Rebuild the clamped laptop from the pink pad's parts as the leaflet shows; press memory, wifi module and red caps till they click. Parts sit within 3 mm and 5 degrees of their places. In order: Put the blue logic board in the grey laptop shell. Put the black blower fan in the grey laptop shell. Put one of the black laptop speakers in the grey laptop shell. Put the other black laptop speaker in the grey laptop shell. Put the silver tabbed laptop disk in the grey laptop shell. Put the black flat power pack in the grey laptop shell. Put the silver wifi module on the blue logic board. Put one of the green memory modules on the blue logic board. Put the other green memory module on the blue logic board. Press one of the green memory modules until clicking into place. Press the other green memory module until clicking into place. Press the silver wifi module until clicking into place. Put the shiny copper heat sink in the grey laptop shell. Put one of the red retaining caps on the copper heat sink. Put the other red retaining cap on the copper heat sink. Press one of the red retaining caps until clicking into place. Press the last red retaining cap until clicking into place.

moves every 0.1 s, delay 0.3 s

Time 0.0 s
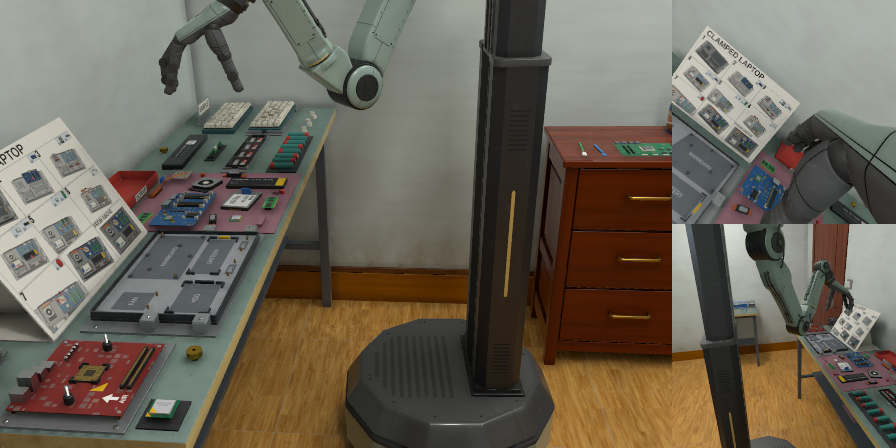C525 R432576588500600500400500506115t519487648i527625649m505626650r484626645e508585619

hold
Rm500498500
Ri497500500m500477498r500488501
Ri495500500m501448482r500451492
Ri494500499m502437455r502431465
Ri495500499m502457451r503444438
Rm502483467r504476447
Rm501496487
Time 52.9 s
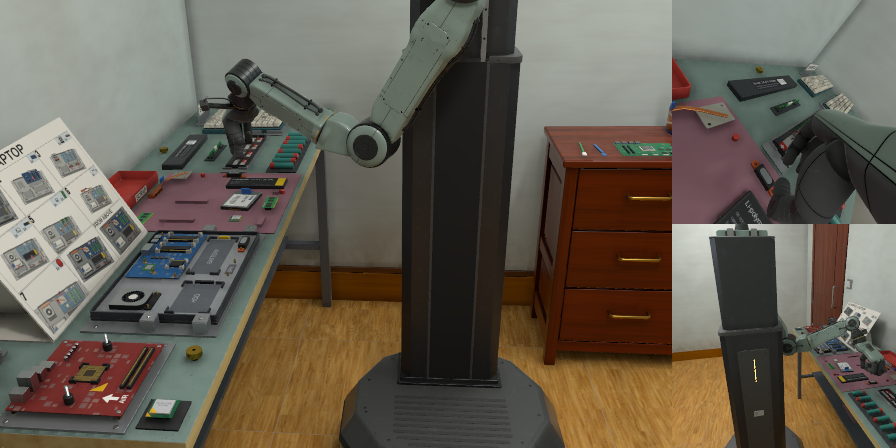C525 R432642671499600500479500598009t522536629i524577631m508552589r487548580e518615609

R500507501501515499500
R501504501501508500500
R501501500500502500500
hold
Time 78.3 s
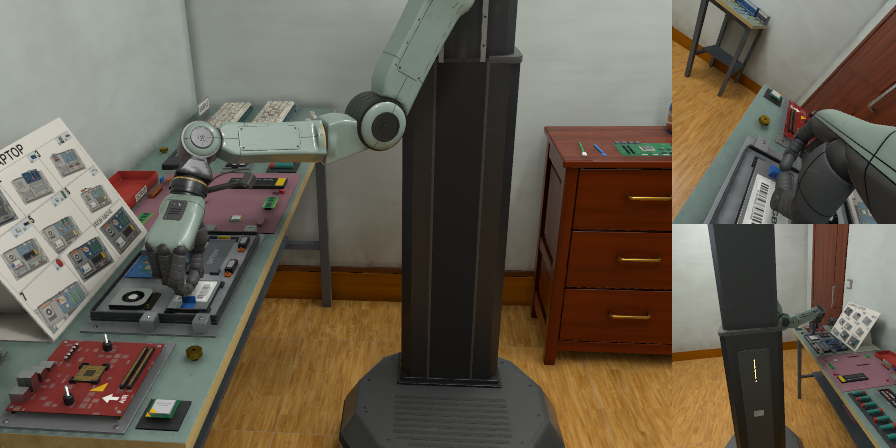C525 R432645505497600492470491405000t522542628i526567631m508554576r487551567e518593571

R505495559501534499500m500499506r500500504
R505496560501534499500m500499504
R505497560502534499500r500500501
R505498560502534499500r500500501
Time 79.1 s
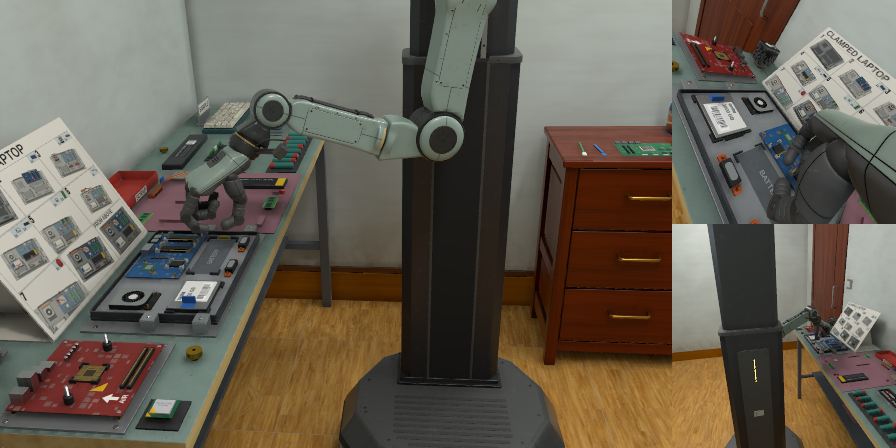C525 R437639553495600497406494468010t522536628i524577631m508552589r487548579e549604585

R505500560501534499500
R504501560501534498500
R504501561501535498500
R504502560501535499500
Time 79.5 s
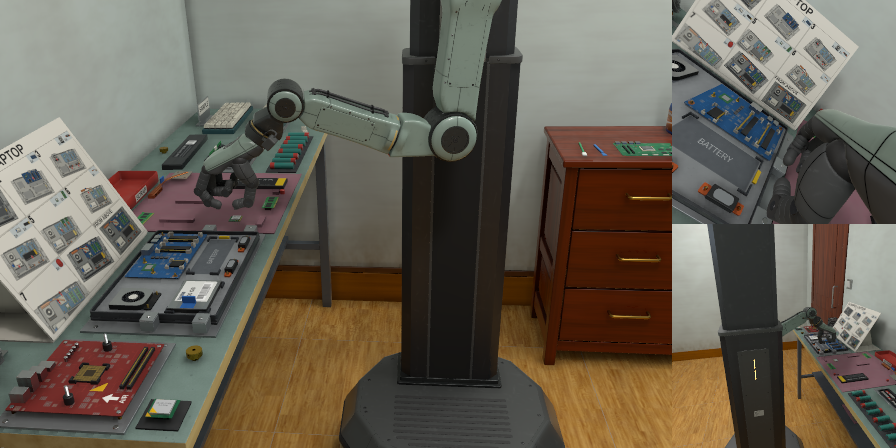C525 R440638579495600499402496519010t522536628i524577631m508552589r487548580e556605587

R505502560501534499500
R505502561501534498500
R504503561501535498500
R504504560501535499500
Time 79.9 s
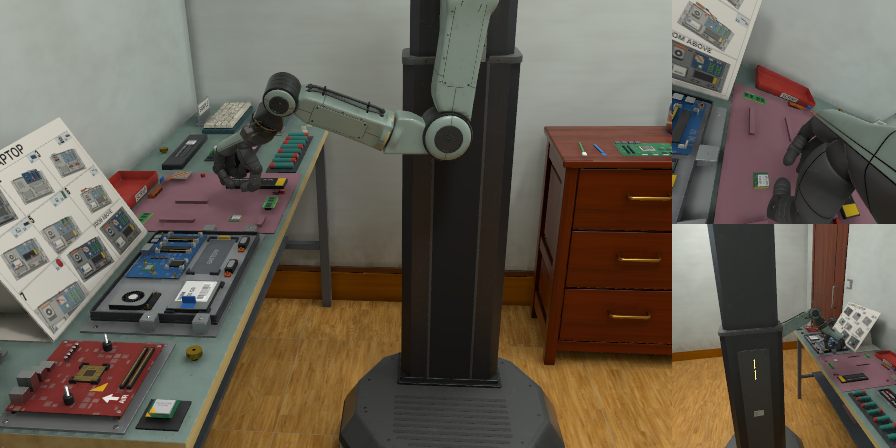C525 R442639606497600500424498565010t522536628i524577631m508552589r487548580e553605588

R504505558501533499500
R504506553500530499500
R504507546500526499500
R503508536501520499500
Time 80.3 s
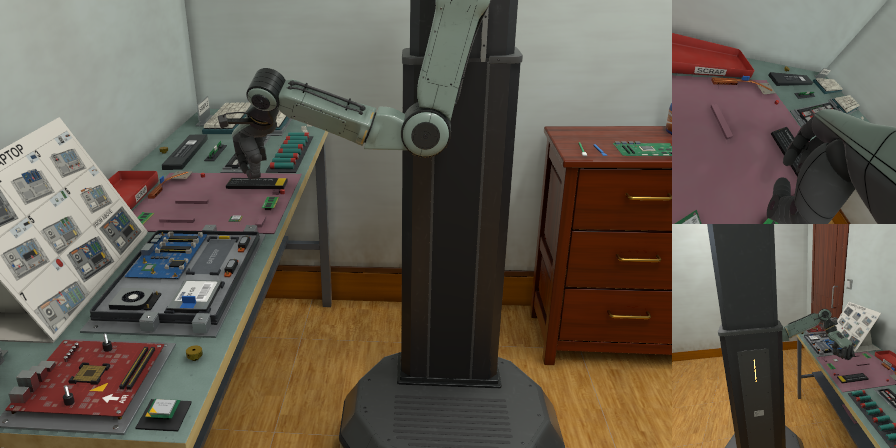C525 R445640632499600500467500594010t522536628i524577631m508552589r487548580e543603591

R502509526501514499500
R501506514501508500500
R501502504
hold
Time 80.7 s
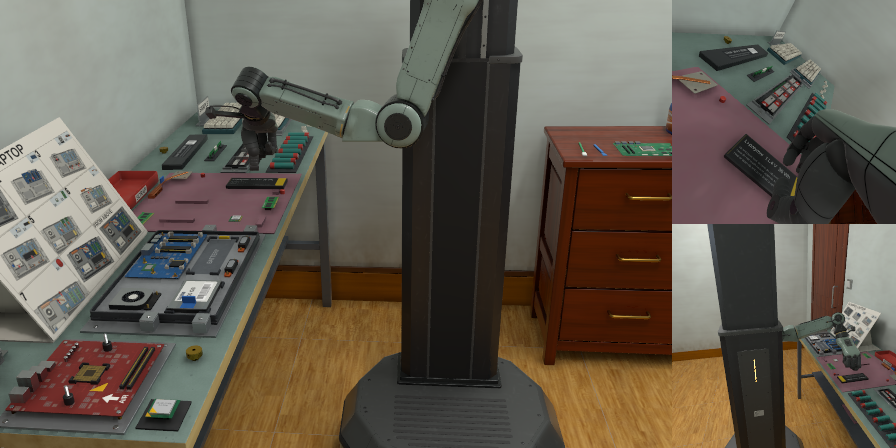C525 R447643650500600499502501600010t522536628i524577631m508552589r487548580e532600597

hold
R498503500t500498501i500502500
R496506500t500495501i499506500
R495507500t500492501i499508500
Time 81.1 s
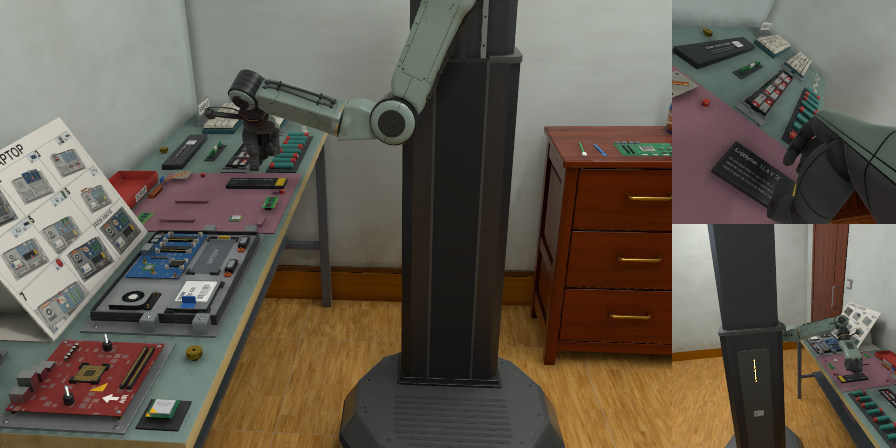C525 R448645655500600500512500599010t522536628i524577631m508552589r487548580e530599599

R496506499t500490500i499510499
R496505499t499490504i498510504
R496505500t497491507i498509507
R497506500i498505506
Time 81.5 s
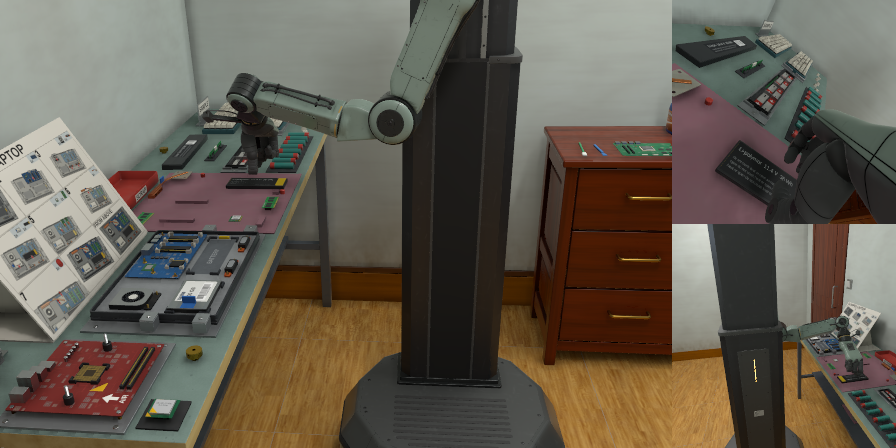C525 R447647655500600500512500599015t522532629i523581631m508552589r487548580e529599599

R498507500t498498503i499502503
R499506500t499499501
R500506500
R500507500t501500500
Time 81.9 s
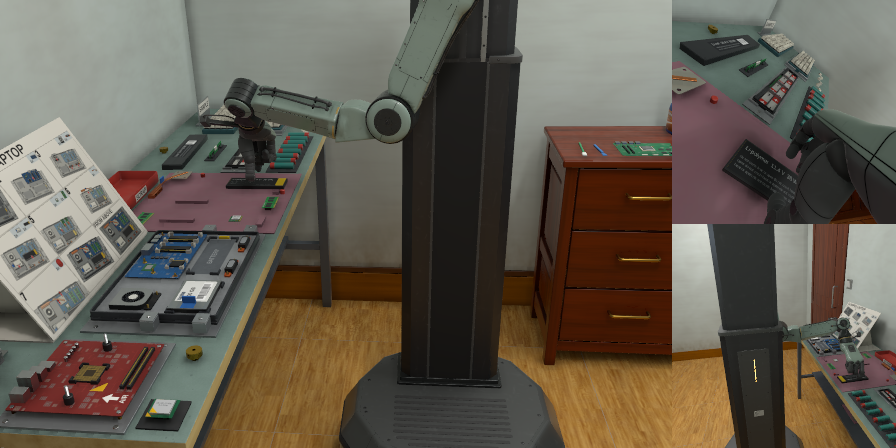C525 R445649655500600500512500599035t520519636i521594637m508552589r487548580e528598599

R500508500
R500508500t501500500
R500507500
hold
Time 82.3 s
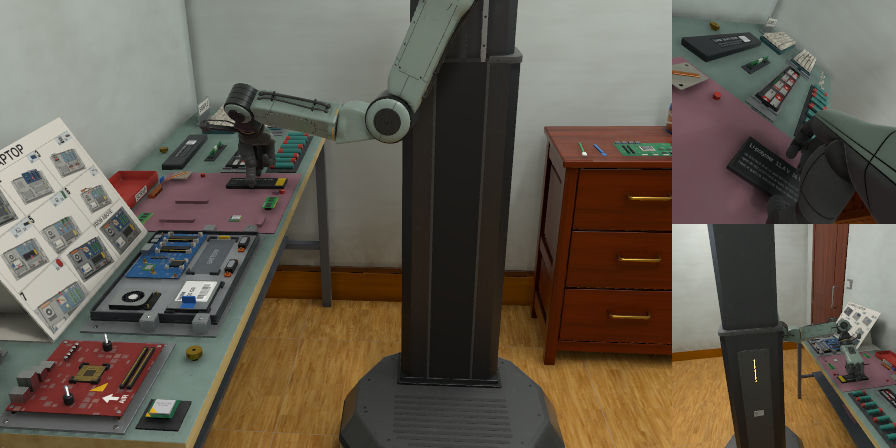C525 R444652655500600500512500599036t519518637i520595638m508552589r487548580e527598599

R501503500
hold
hold
R501505500t501503494i501496494
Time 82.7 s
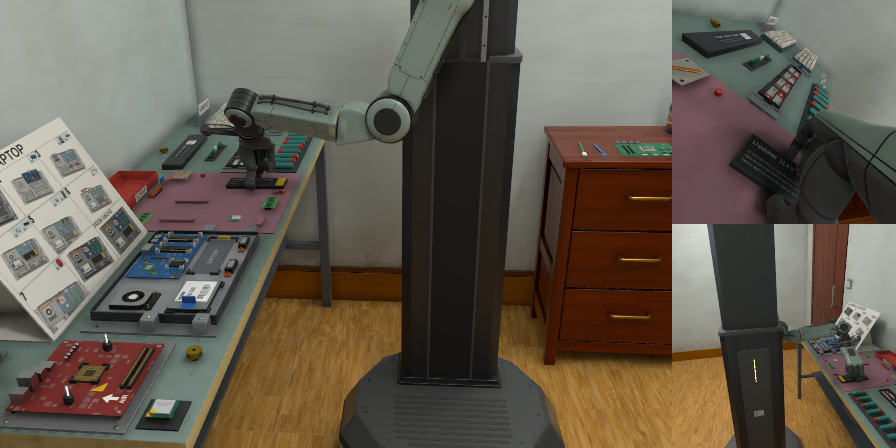C525 R444654655500600500512500599036t520518636i520595638m508552589r487548580e527598599

R501506500t502505492i502495492
R500505500t502505494i501498498
R500502500t500501503i500498502
R500501499t499504503i501494502m500500497r500501497
Rt499509501i501490499m500500496r500500496
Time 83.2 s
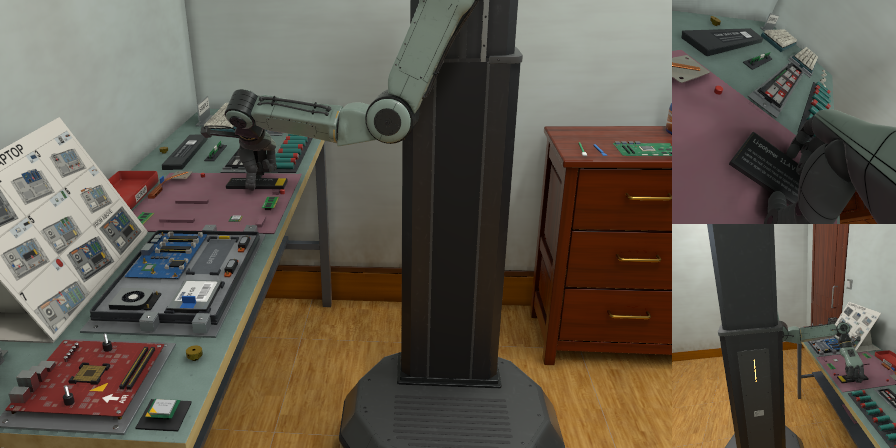C525 R444656655500600500512500599032t521521631i521592633m508552589r487548580e528598599

R500501500499500499500i501489498m500500496
R500498500t500510498i502489497m500500496r500500497
R500493500m500500496r500500497
R501488500m500500496r500500497
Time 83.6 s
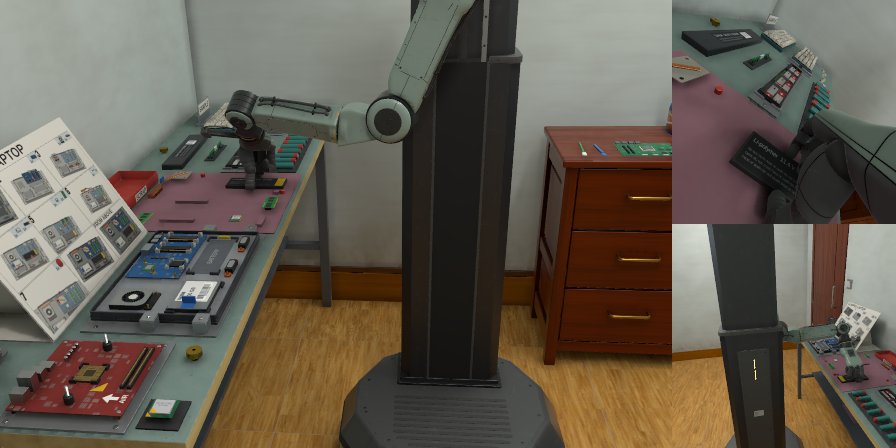C525 R444656655500600501512499599032t521521633i521592634m508553586r487549577e527598599

R501484500m500500496r500501497
R500483500m500500496r500501497
R499489500
R499496500m500501497r500501497
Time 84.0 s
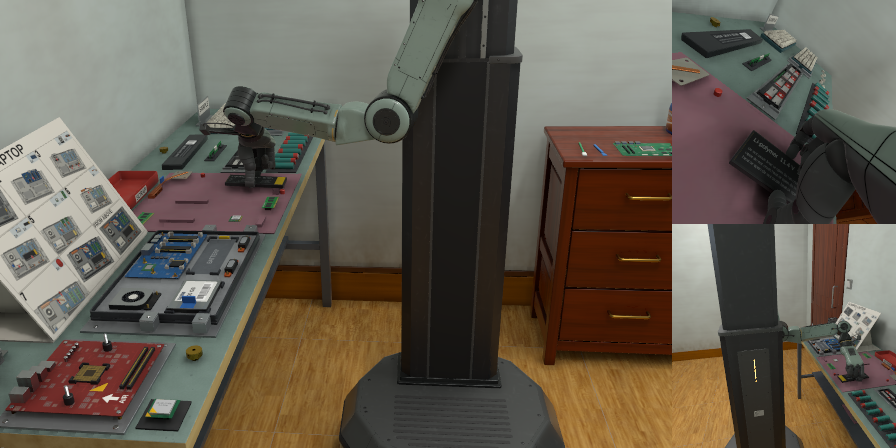C525 R444653655500600500512500599031t521522633i522591634m508553581r487548573e527598599

hold
hold
R500492488500495500500t501510497r500502499
R498486475500489500500
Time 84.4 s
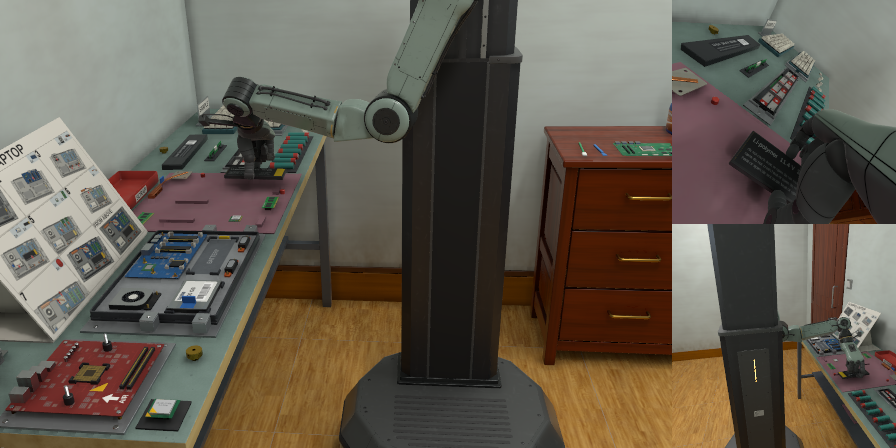C525 R444649655500600500512500599031t521522633i522591634m508553577r487550570e527598599

R498487462500484500500
R497490453500480500500
R496493446500477499500
R495495442500475499500
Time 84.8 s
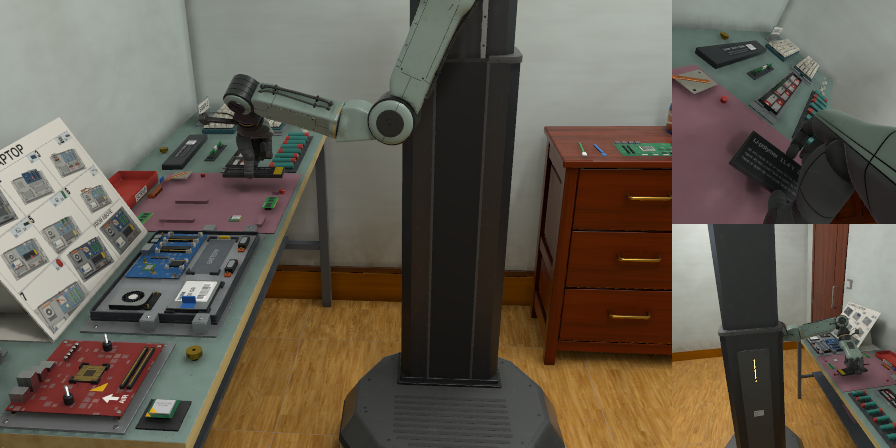C525 R444646650500600500504500600031t521522633i522591634m508554576r487552568e529599597

R495496441500475500500
R496497441499474500500
R496498440499474500500
R495499440499474500500
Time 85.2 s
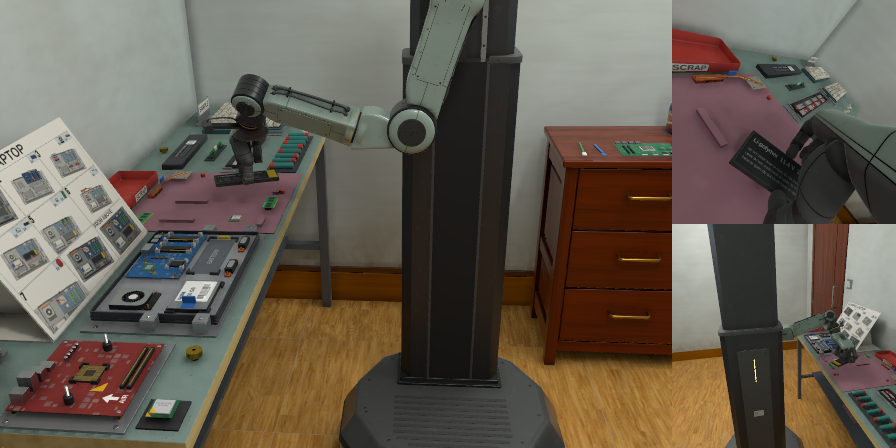C525 R442642630501600501475499597031t521522633i522591634m508554576r487552568e538602590

R495500440499475500500
R496501441499475499500
R495502441499474500500
R495503441499474500500
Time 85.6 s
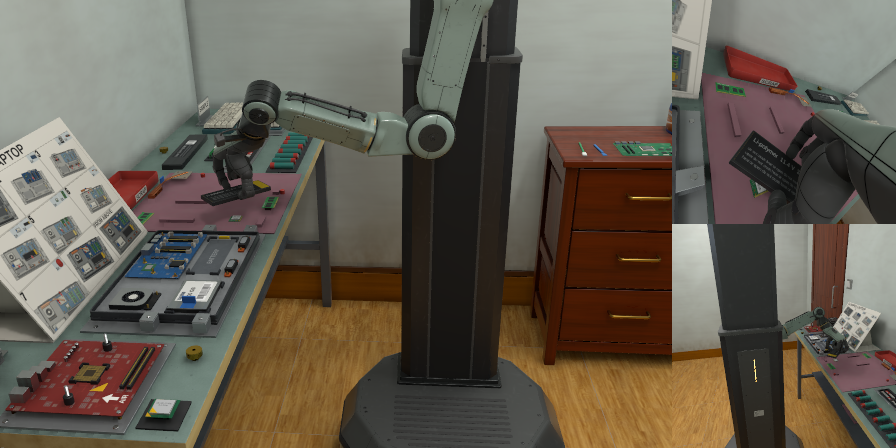C525 R439641601501600502436499577031t521522633i522591634m508554576r487552568e545604586

R495505442499475500500
R495505445499477500500
R496507453499480500500
R497509462499483500500
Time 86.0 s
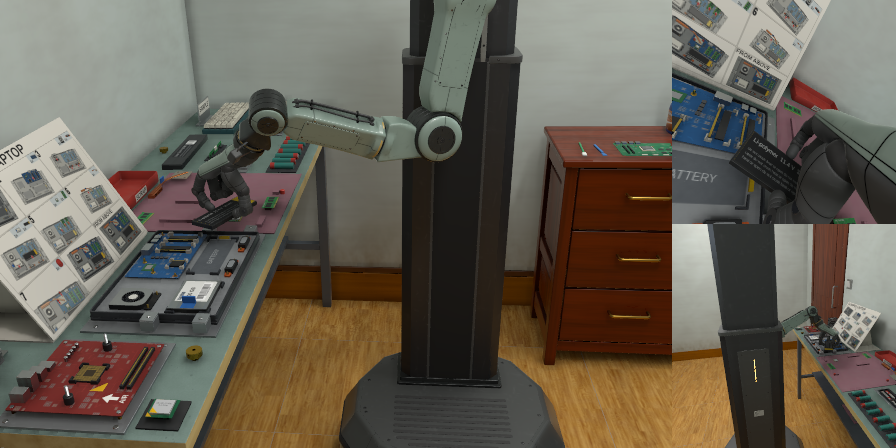C525 R437642575501600503412499547031t521522633i522591634m508554576r487552568e547604584

R498511474499489500500
R498512485499494500500
R499509494499497500500
hold
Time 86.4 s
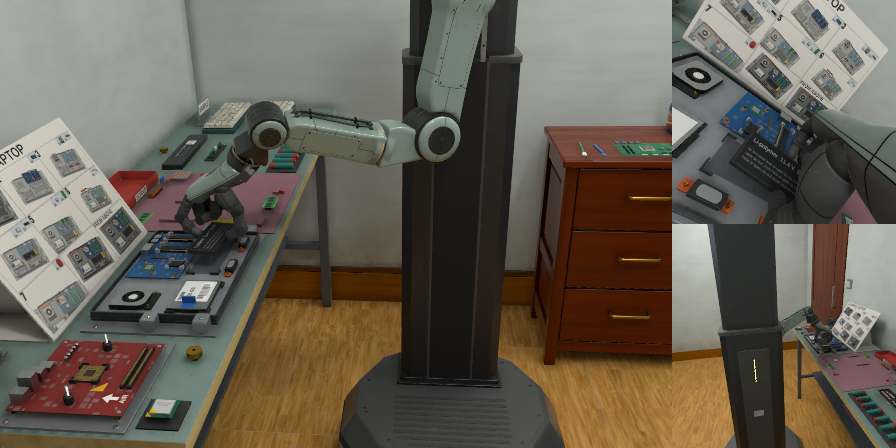C525 R435645556500600504402500521031t521522633i522591634m508554576r487552568e545603581

hold
hold
R500499500
hold
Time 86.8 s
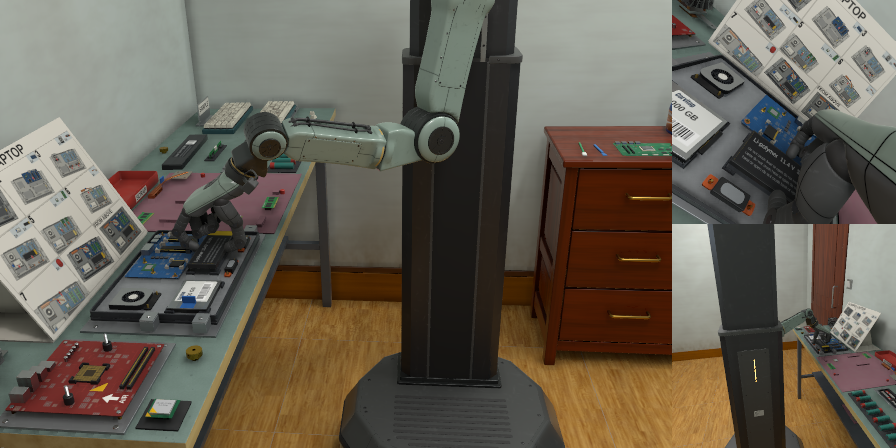C525 R435650550501600503401500512031t521522633i522591634m508554576r487552568e545603581

R500502500500500501500
R500504500501500502500
R501505501
R501504500
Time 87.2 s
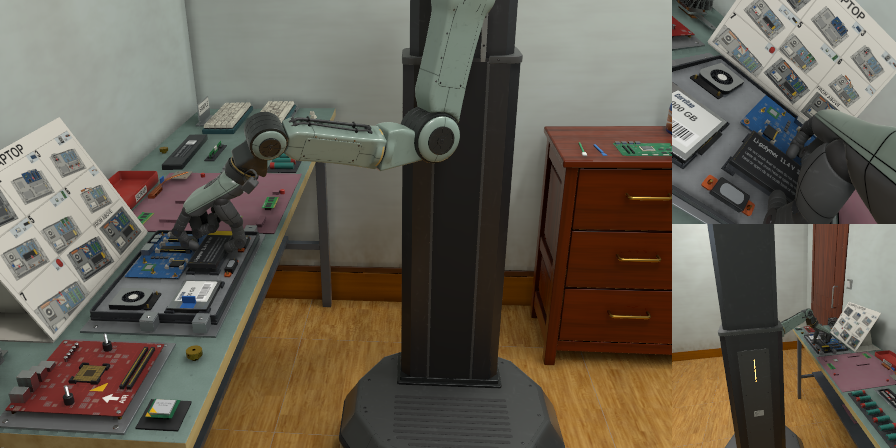C525 R435649550500600503401500512031t521522633i522591634m508554576r487552568e545603581

R500504500
R500503500
hold
hold
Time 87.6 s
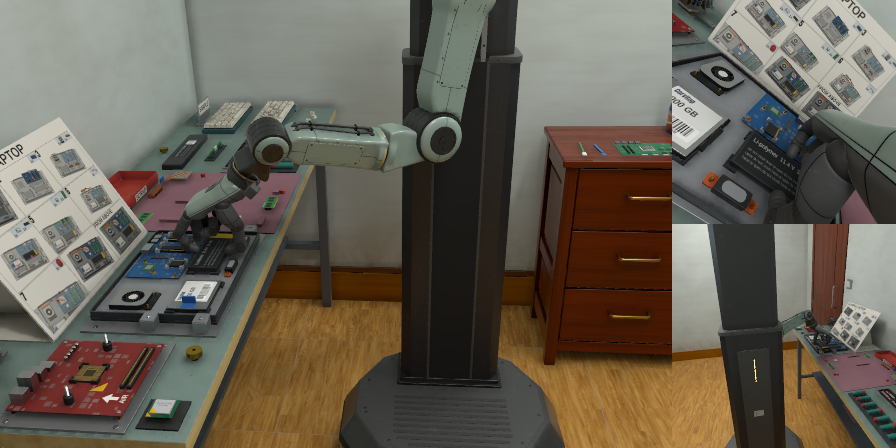C525 R435651551499600504401498512031t521522633i522591634m508554576r487552568e546604581

Rt500505499i500495499
Rt501500500i500499500
Rt500500501i500500501
R500498500t499500502i500501502
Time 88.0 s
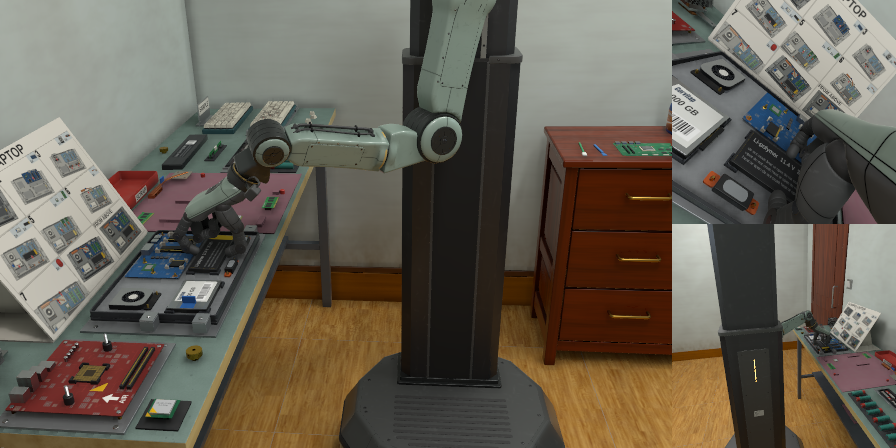C525 R434652551498600504401498512031t521521633i522591634m508554576r487552568e546604581

R500491501500501499500
R500483504500503499500
R501481513499511500500m500500501r500499501
R503484523499519499500t500499500m500499507r500498505
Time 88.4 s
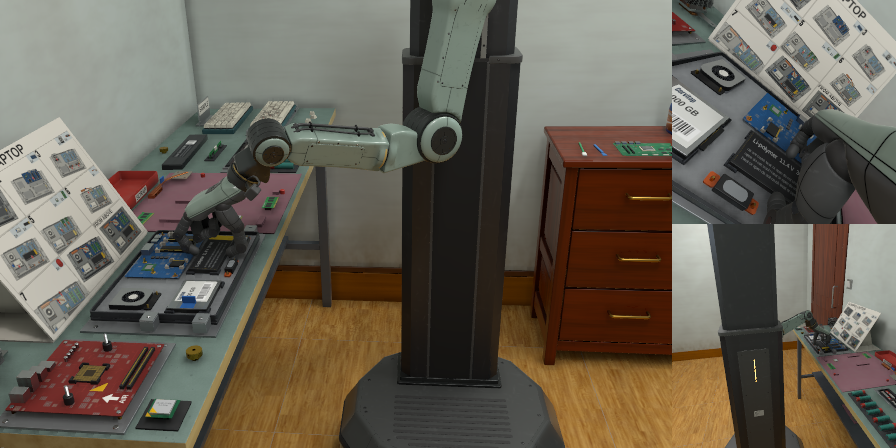C525 R435651551499600504401498513034t521520634i521593635m508554576r487552568e546604581

R504489532499526499500i499501500m500498509r500497508
R504492537499531499500m500499509r500497508
R505495540499534499500m500500506r500499506
R505496542499535499500m500501504r500500504
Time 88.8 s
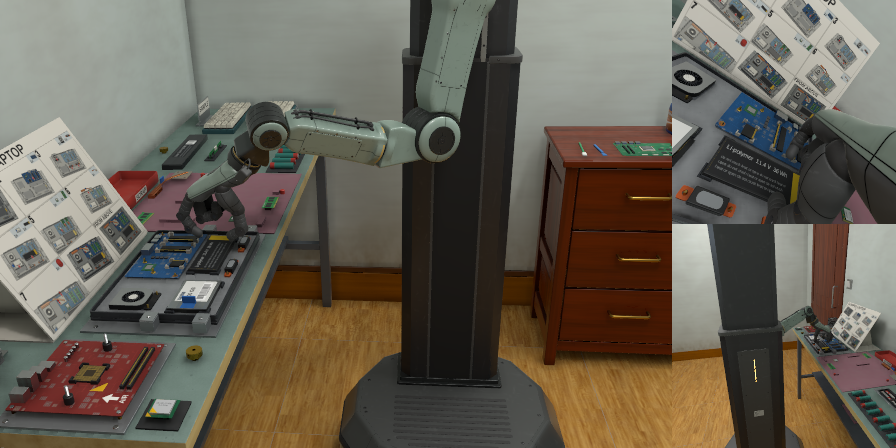C525 R436644558500600502406499533033t520520635i521592636m508553580r487550571e545603581

R505498543499536499500
R505500542499536500500
R505502541499535500500m500500501
R505504541499534500500
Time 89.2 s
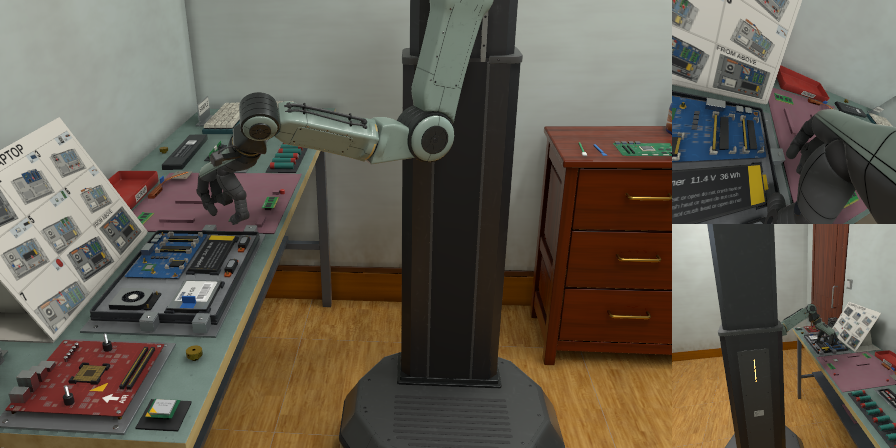C525 R438642573501600499429501570034t520519635i521593636m508552588r487548578e542603581

R504505538500531500500
R504507533500527500500
R504510525500521500500
R503511518500515500500
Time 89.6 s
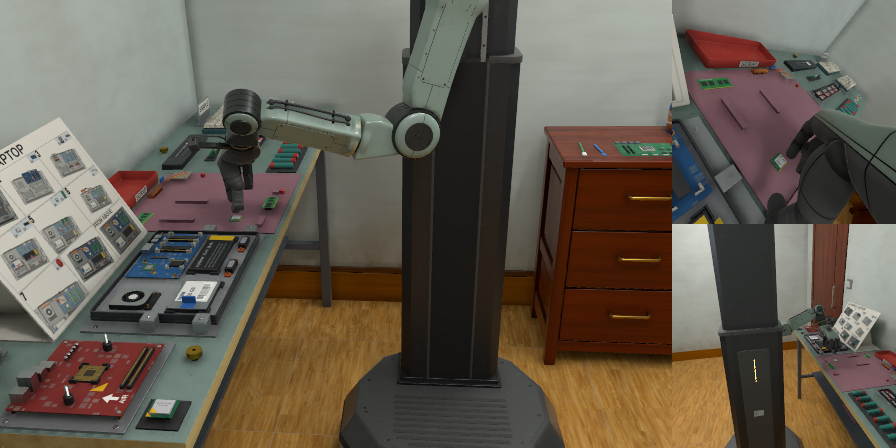C525 R441643593499600496480504598034t520519635i521593636m508553589r487548579e536601582

R501507510500508500500
hold
R500500500
hold
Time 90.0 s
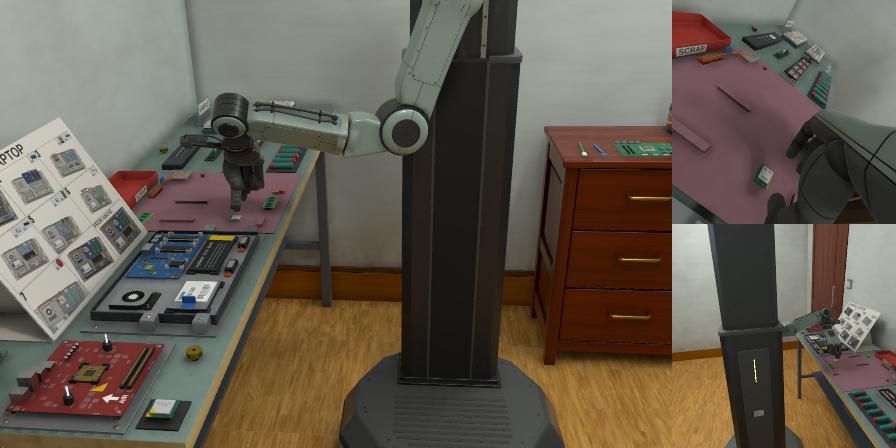C525 R442647602498600495507505600034t520519635i521593636m508553589r487548579e531600584

R500501499t501502497i501498497
R497505499501500499500t502505494i501495495
R494509500502500499500
R493511500502500499500t501503497i501496498
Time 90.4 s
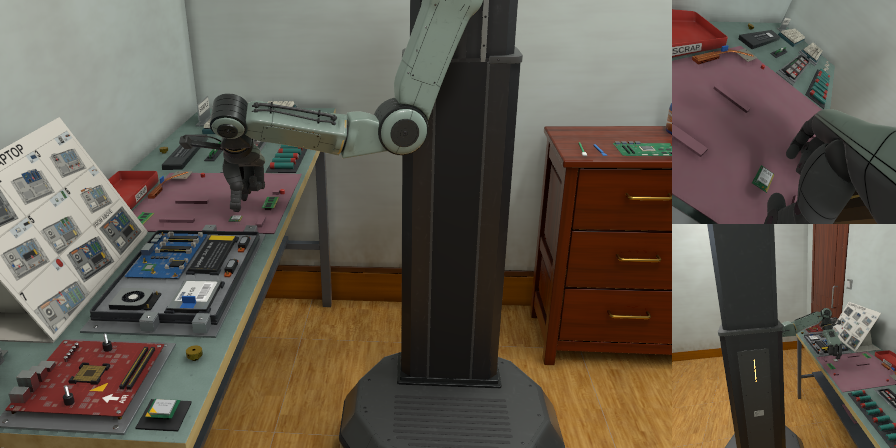C525 R442648603497600495509505599034t520519634i521593635m508553589r487548579e530600584

R494512499502500499500t500502499
R495511499502500499500t500502500i500497500
R497511500502500499500i500498500
R500509500
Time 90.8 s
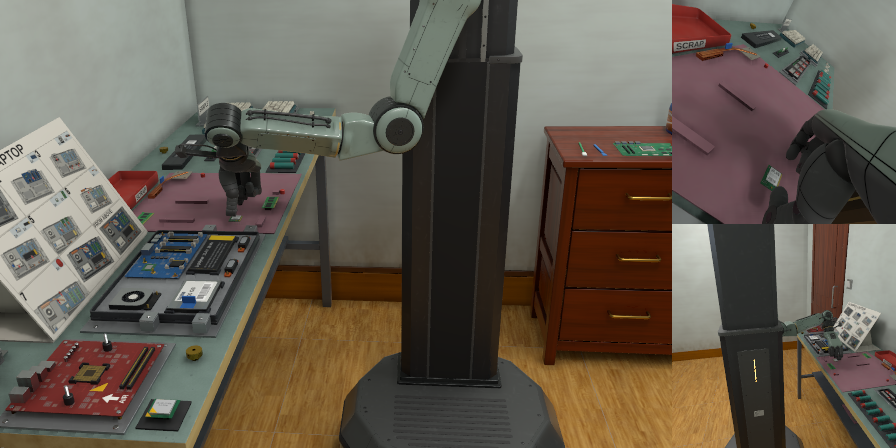C525 R440651603499600498509503600027t522524629i522588631m508553589r487548579e528599584

R500506500t501504499i501496499m500500499r500500499
R500504500t500501500i500499500m500500501r500500501
R500503500t500501500i500501500m500500501r500500501
hold
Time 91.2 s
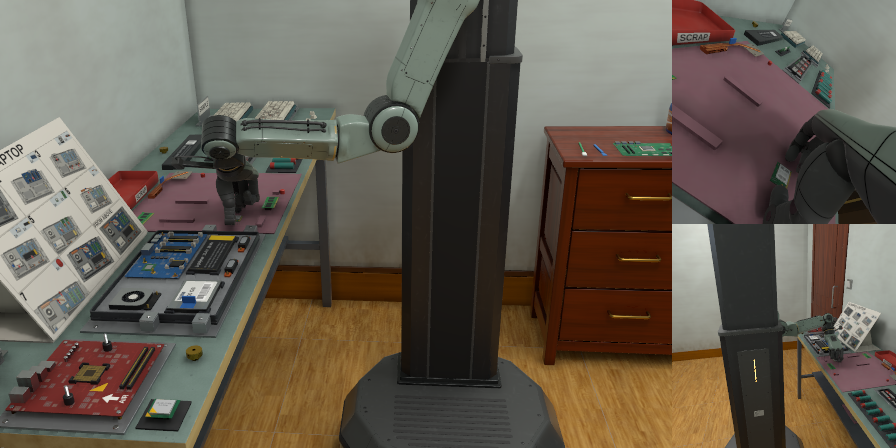C525 R439656603501600500509500600023t522526629i522585631m508553589r487548579e525598583

R500502500
hold
Ri499502501
Rt500501500i500500501
Rt500505500i500496501
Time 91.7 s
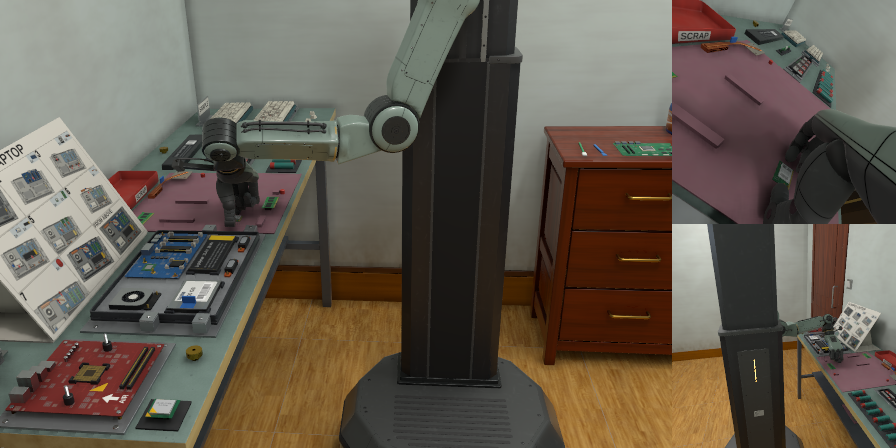C525 R439657603500600500509500600020t522528629i523583629m508553590r487548580e525598583

hold
Rt500504500i500496501
Rt500502500i501496500
Rt500502500i501495500
Rt500502500
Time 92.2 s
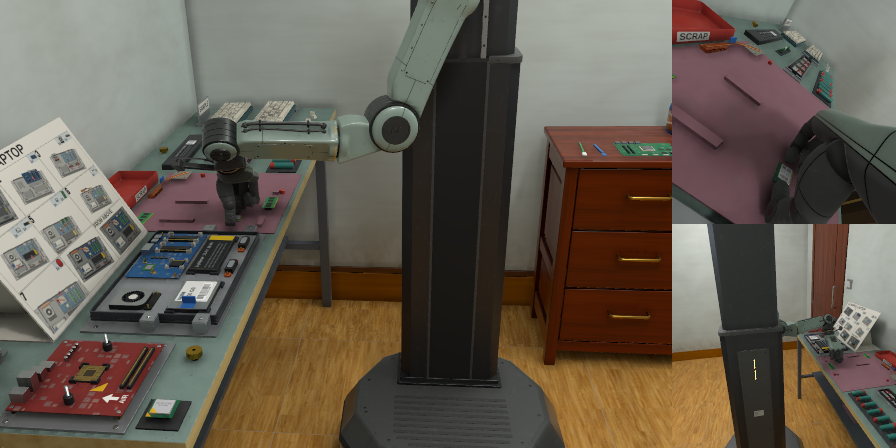C525 R439657604500600500510500600015t522532629i523581630m508553590r487548580e525598583

Rt500499500i500501501
Rt500500499i500499500m500500498r500500499
Rt500502499i500496499m500499496r500500496
Rt500503499
Rm500500496r500500496
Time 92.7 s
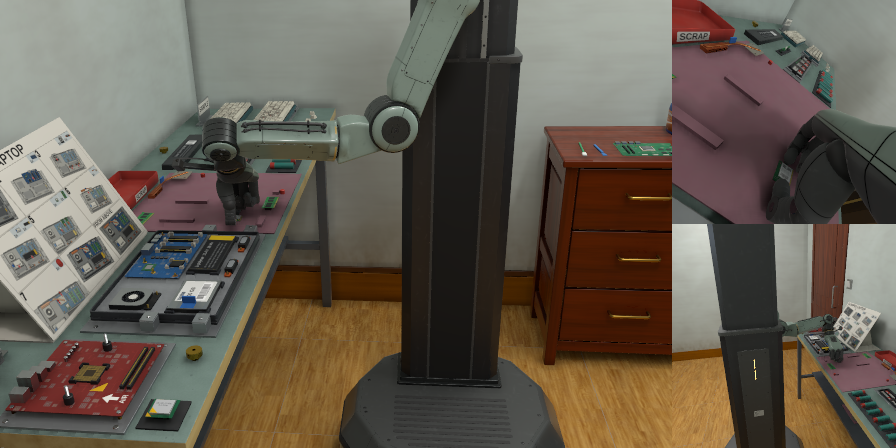C525 R439657603500600500509500600012t522534629i524578630m508553590r487548580e525598583

R501501499m500500496r500500497
R501499499m500500496r500500497
R501496499m500500496r500500497
R500491500m500500496r500501497
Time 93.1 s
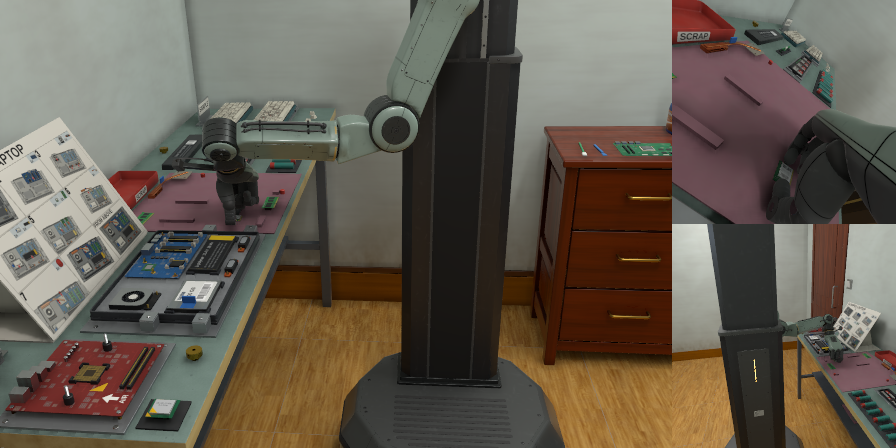C525 R439657603500600500509500600012t522534628i523578630m508552585r487549575e525598583

R500487500
R500485500m500501498r500501498
R500485500
R500490500
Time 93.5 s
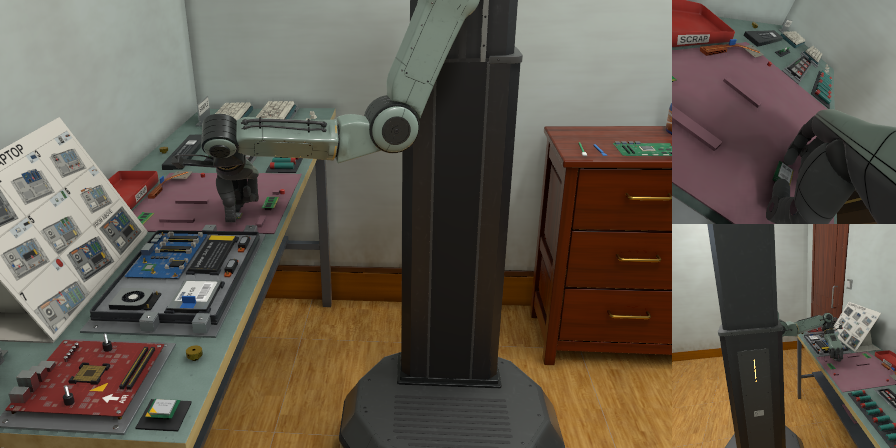C525 R439655603500600500509500600012t522534629i523578630m508552580r487549572e526598583

R500497500
hold
hold
R497492492500495500500
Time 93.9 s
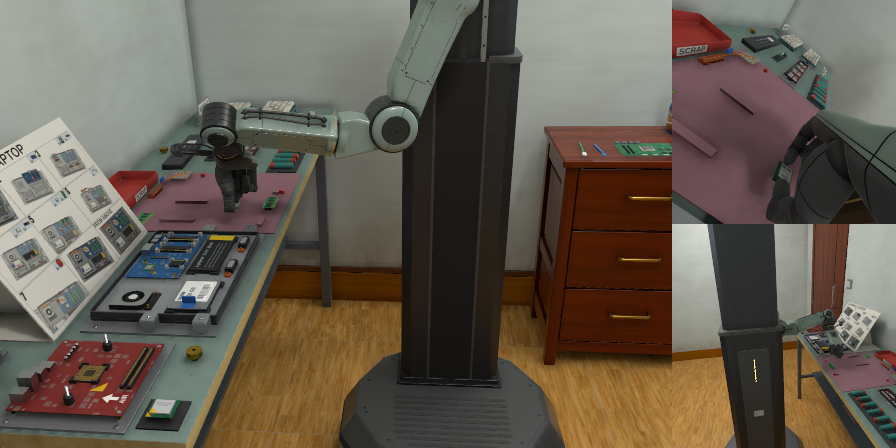C525 R439649603500600500509500600012t522534629i523578630m508553578r487550570e525598583

R495486483500488500500
R493486474500482500500
R491490468500478500500
R489493464500475501500
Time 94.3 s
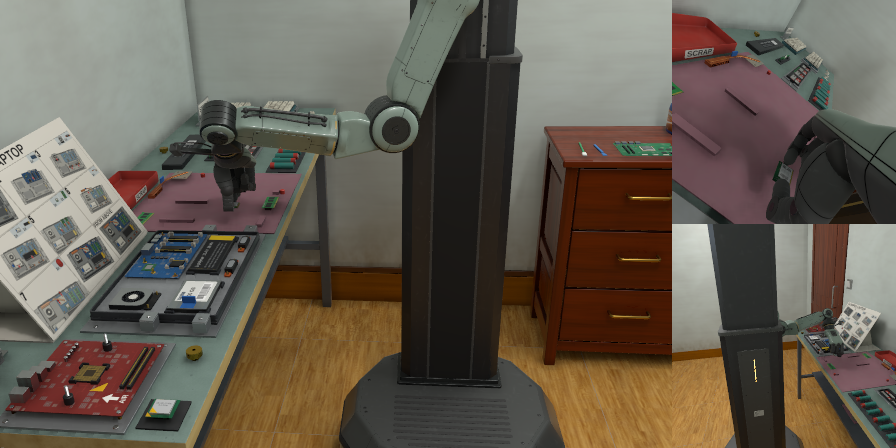C525 R438647601500600500504500600012t522534629i523578630m508553578r487550570e525598583

R488495461500472501500
R487497459500471500500
R487498459499471500500
R488499459499471501500
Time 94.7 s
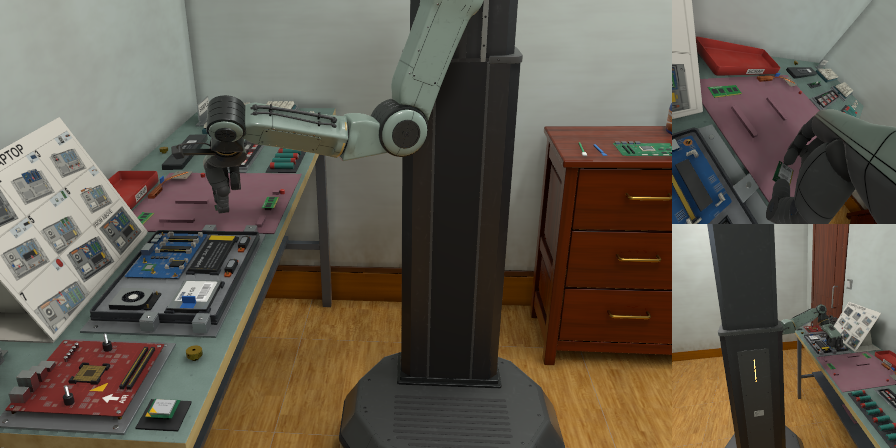C525 R433643587500600501469499595012t522534629i523578630m508553578r487550570e529599580

R488500459499471501500
R487502459499471500500
R487503460499471500500
R488504461499473501500
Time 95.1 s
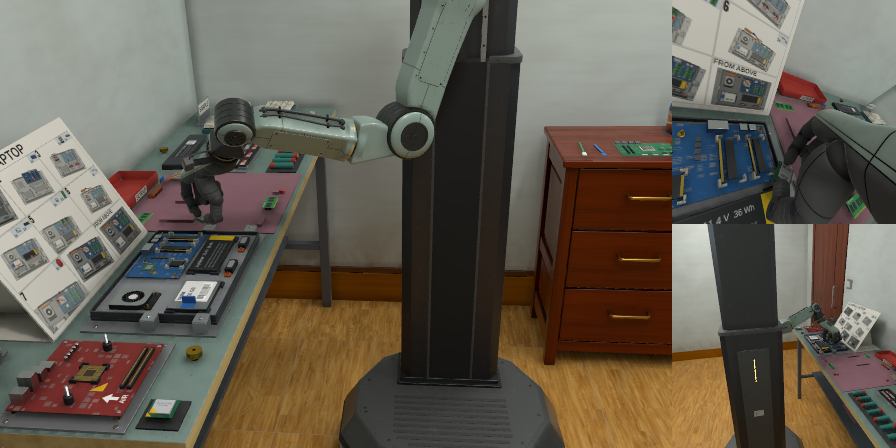C525 R427642568500600501431499572012t522534629i523578630m508553578r487550570e531600577

R489506464498475501500
R490508469498478500500
R492509475499482500500
R494512483499487501500
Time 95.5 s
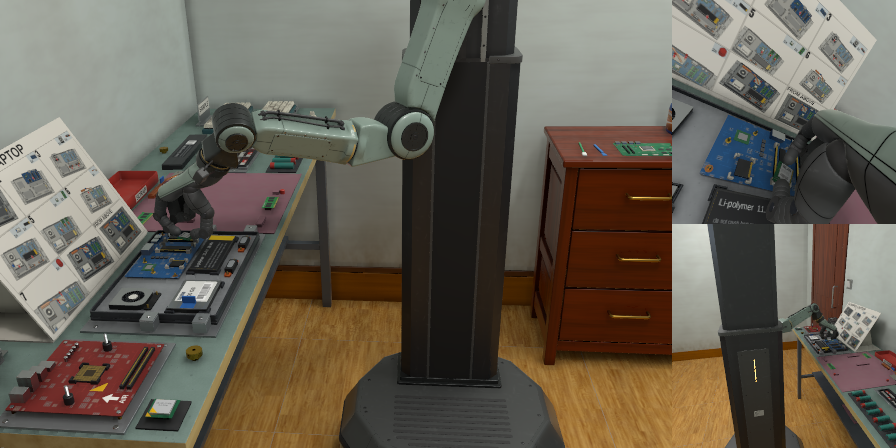C525 R422644551500600501407500538012t522534629i523578630m508553578r487550570e531599575

R497514491499493501500
R499510497499497500500
hold
hold
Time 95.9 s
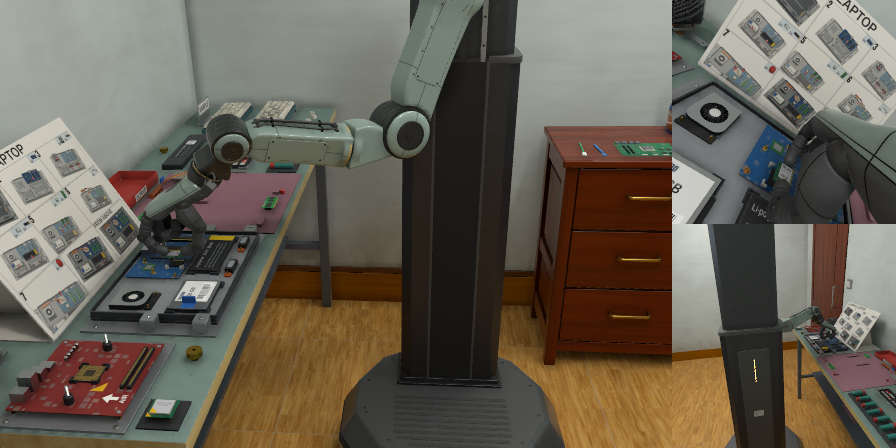C525 R418648541500600500401500514012t522534629i523578630m508553578r487550570e529598574

hold
R501502500
R501503500500501500500
R500503500
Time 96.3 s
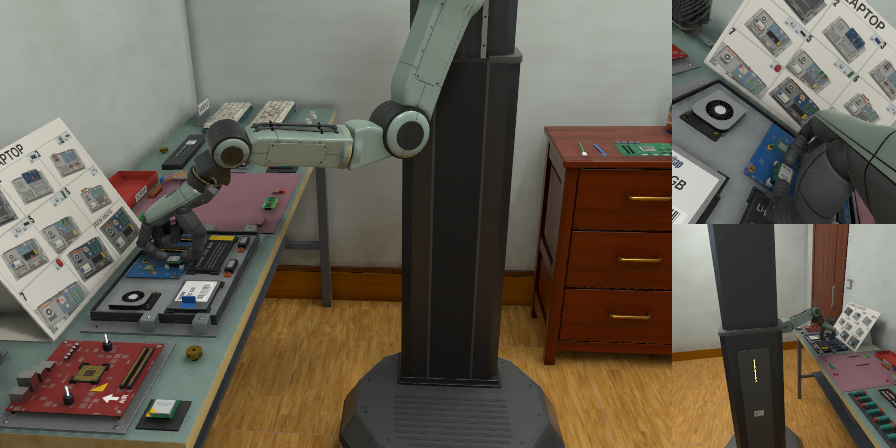C525 R418650541500600500401500513012t522534629i523578630m508553578r487550570e529598574

R500503500
R500502500
R500502500
hold
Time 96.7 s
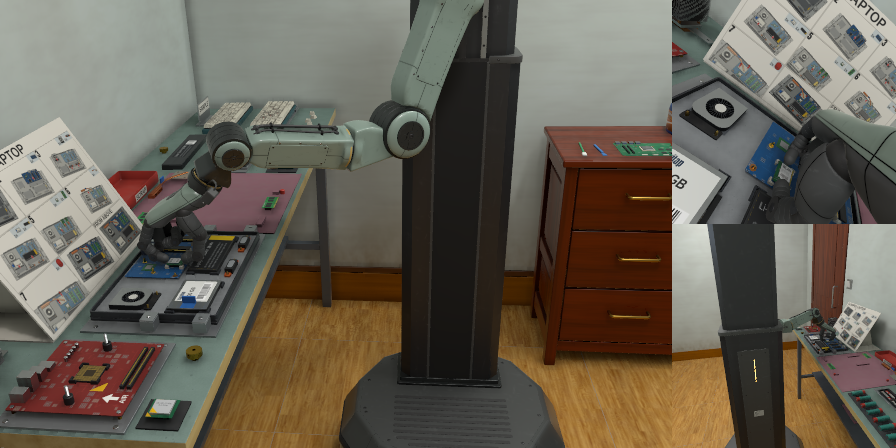C525 R418651541500600500401500513012t522534629i523578630m508553578r487550570e529598574

hold
Rt500502499i500498499
R500501500t500500501i500499500
Rt500499500i500501500
hold
R500500500t500498500i500502500
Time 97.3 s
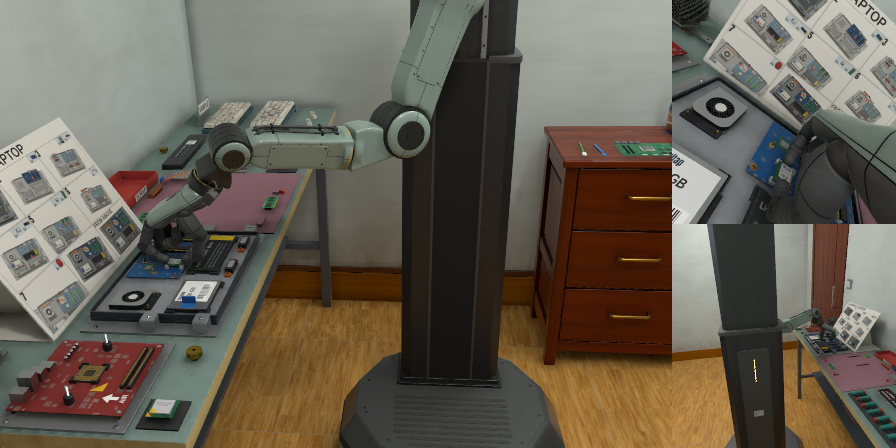C525 R418651541500600500401500514012t522534629i523578630m508553578r487550570e529598574

Rt500498500i500502500
Rt500494501i499505500m500500501r500500501
R500498500t500494501i499505500m500499505r500499505
R500490501t500495500m500500507r500499507
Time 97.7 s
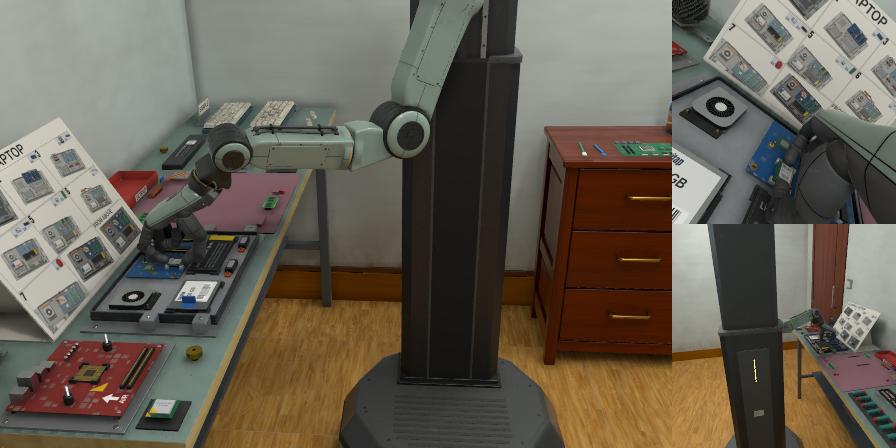C525 R418652541500600500401500513015t522532629i523579630m508553578r487550570e529598574

R501483504t500500499m500500507r500499506
R507481516m500500506r500500504
R514483529r500500503
R519487542m500500502
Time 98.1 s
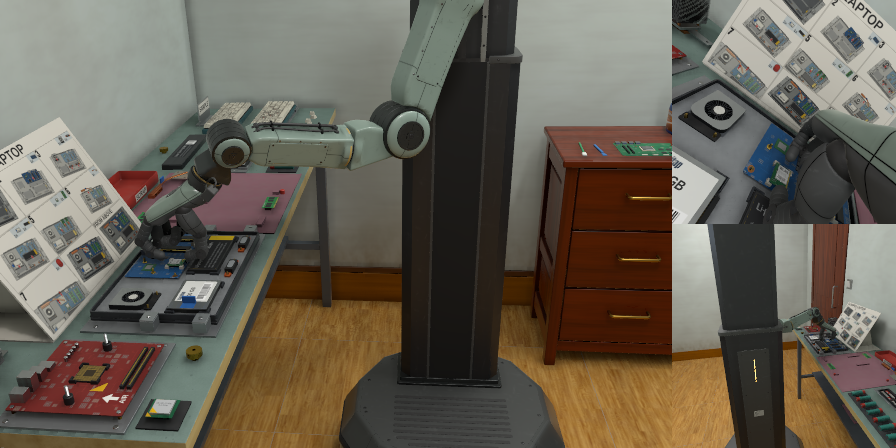C525 R418649541500600500401500513023t522526629i522584630m508553584r487549576e529598574

R523491550500499500500
R525494554
R526495556
R526497557500499499500
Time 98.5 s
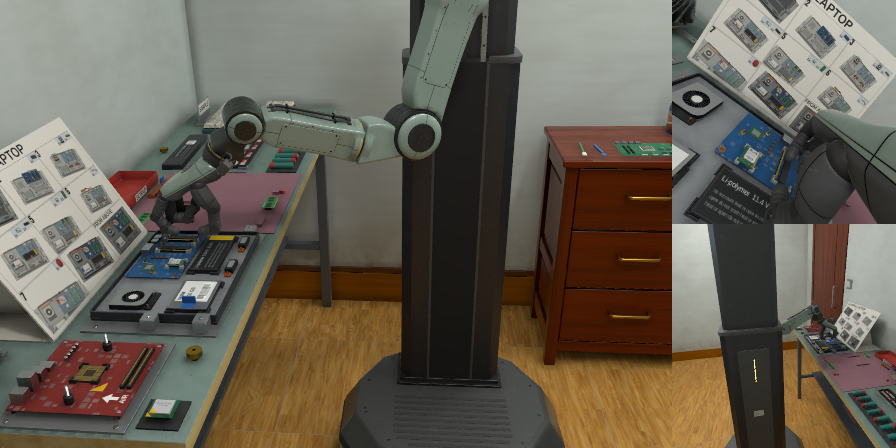C525 R425642556499600500401499513022t522528628i522585630m508552589r487549579e535601579

R526499558
R526501558
R526502557
R525504556
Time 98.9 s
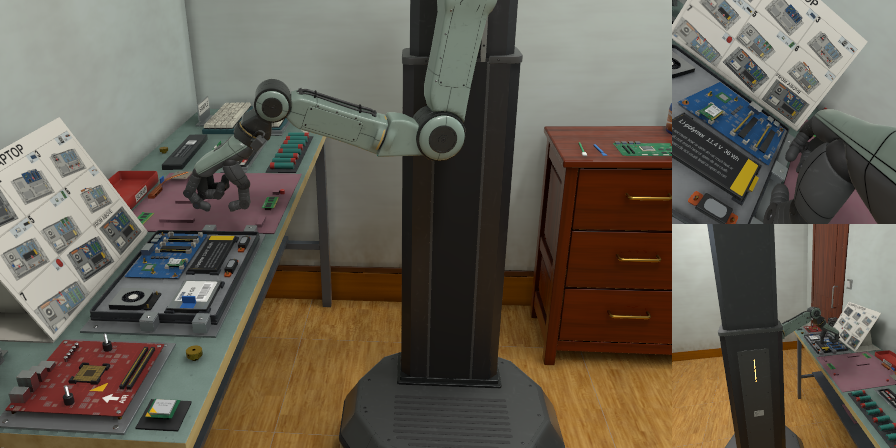C525 R437640580499600499401500511022t522528628i522585630m508552589r487549579e549604587

R524506555
R522507550501499499500
R520508543
R515511532
